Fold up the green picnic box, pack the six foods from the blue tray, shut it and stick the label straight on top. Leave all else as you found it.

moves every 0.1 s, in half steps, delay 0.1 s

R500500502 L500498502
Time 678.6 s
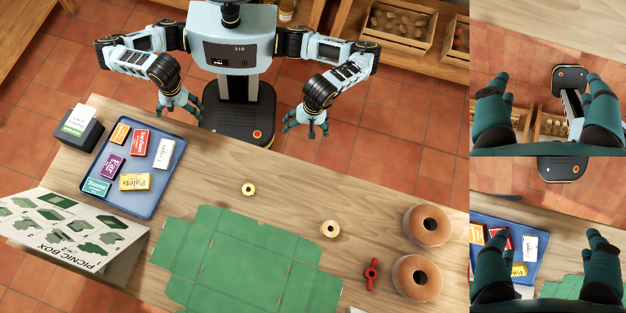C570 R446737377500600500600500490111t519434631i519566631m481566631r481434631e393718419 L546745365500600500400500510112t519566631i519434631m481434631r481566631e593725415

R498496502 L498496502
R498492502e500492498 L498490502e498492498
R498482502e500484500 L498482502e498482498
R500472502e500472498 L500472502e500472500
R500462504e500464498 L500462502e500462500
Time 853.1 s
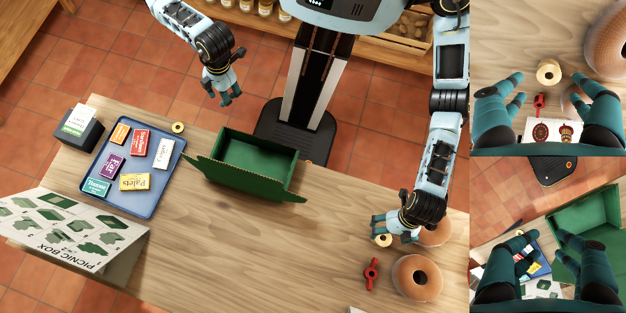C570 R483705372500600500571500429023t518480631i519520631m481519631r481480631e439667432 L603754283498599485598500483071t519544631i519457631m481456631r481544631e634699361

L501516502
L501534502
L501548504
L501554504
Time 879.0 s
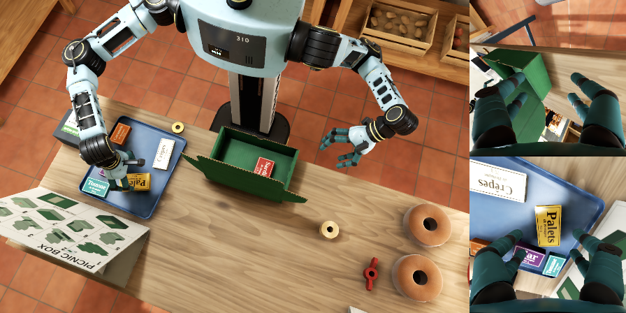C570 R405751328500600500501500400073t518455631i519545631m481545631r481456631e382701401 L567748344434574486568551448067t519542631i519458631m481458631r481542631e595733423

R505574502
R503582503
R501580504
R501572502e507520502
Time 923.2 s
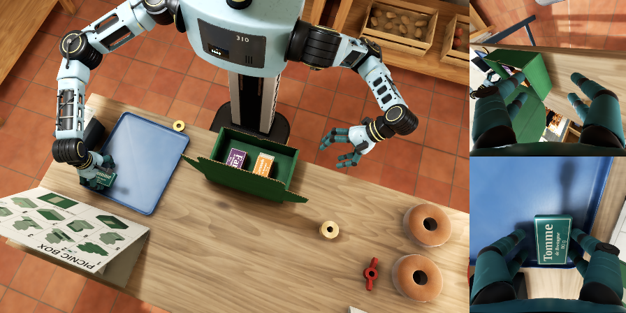C570 R376770335501600500465500406066t518459631i519541631m481542631r481459631e378704411 L567748344434574486568551448067t519542631i519458631m481458631r481542631e595733423

hold
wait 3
R503498501
hold
hold
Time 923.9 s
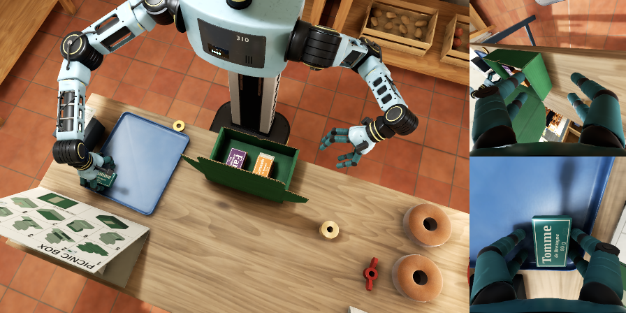C570 R376770335500600500465500406066t518459631i519541631m481542631r481459631e378704410 L567748344434574486568551448067t519542631i519458631m481458631r481542631e595733423

hold
Rt500505500i500496500m500495500r500505500
hold
Rt500505500i500496500m500495500
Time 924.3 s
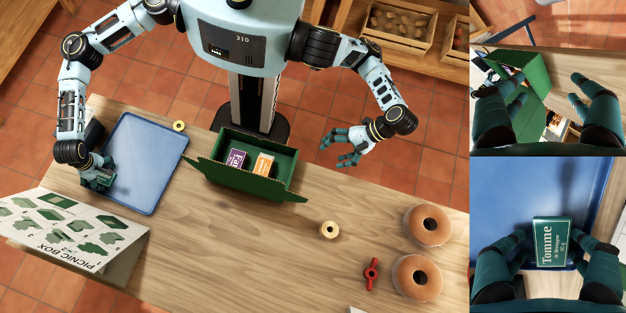C570 R376770334500600500465500406062t518461631i519540632m481540631r481460631e378704410 L567748344434574486568551448067t519542631i519458631m481458631r481542631e595733423

Rt500505500i500495500m500495500r500505500
Rt500505500m500495500r500505500
Rt500505500i500495500m500495500r500505500
Rt500505500i500495500m500495500r500505500
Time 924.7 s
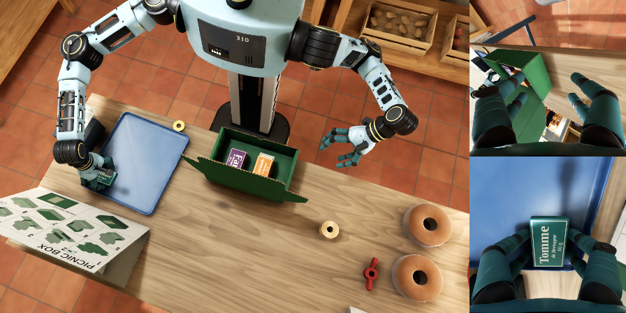C570 R376770334500600500465500406052t518467631i519535632m481535631r481466631e378704410 L567748344434574486568551448067t519542631i519458631m481458631r481542631e595733423

Rt500501500i500495500m500495500r500505500
Rt500501500i500498500m500498500r500502500
Rt500505499i500492499m500493499r500507499
Rt500510498i500487497m500487497r500513497
Rt500511497i500484496m500484496r500516496
Rm500484497
Rt500510498
hold
R501482502
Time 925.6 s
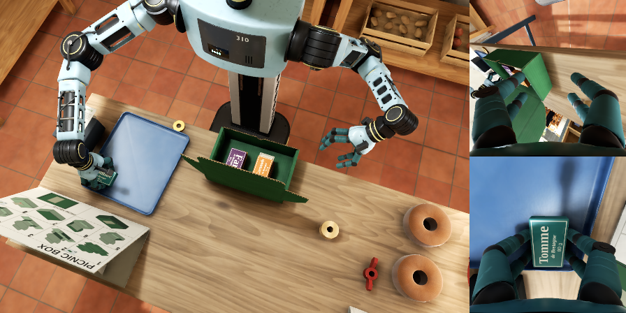C570 R376770334500600500465500406047t518470630i519533631m481532631r481469631e378704410 L567748344434574486568551448067t519542631i519458631m481458631r481542631e595733423

R501454502
R505418502500498500500
R515390507500492500500
R549388518500478500500
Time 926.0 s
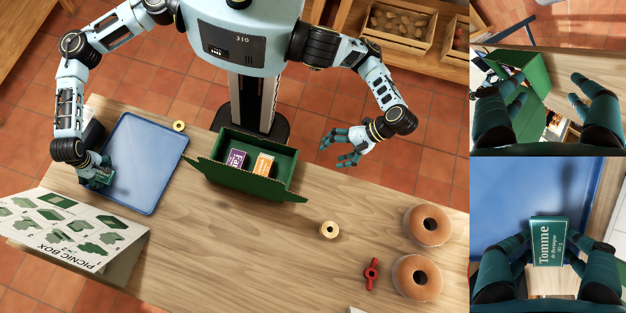C570 R376765334500600500465500406047t518470631i519533631m481532631r481469631e377702411 L567748344434574486568551448067t519542631i519458631m481458631r481542631e595733423

R594412535500458500500e486470520
R633444548500440500500e490484519
R658470558502428499500e495494510
R669484563502422499500e501500497
